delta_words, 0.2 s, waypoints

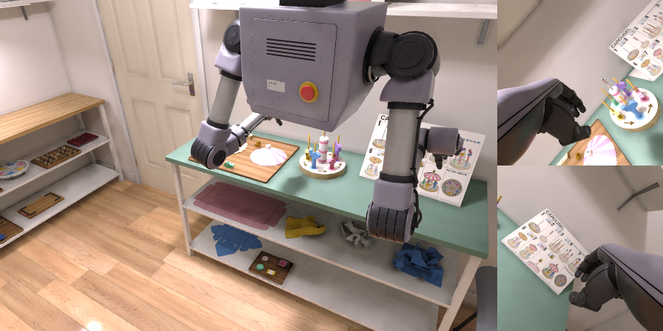R 608 579 941, 31 92 21, 46 -35 82, 28, tips 15 26 125, 22 68 125, 5 68 126, -11 40 66, -27 37 60. L 128 580 1310, 13 93 36, -67 35 -66, 25, tips 15 -27 124, 22 -67 125, 5 -67 125, -11 -40 66, -27 -37 59. Base. Camera 885, -2 52 85, 100 4 0

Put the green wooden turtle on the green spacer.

R right 0 tipaway 0 open 1t500500500i500500501m500500500r500501500l500500499 L right 0 tipaway 0 close 1t500501500i500500500m500499500r500500500l500500500 B506499577
